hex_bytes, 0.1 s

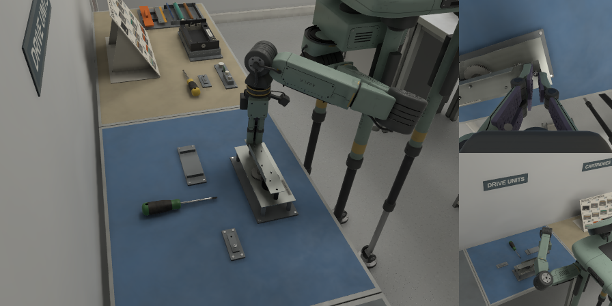R 89 712 898, 0 100 0, 1 0 100, 8. Base. Camera 814, 2 66 76, 100 -2 0

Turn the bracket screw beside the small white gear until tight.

800800800800800800CF4800800800
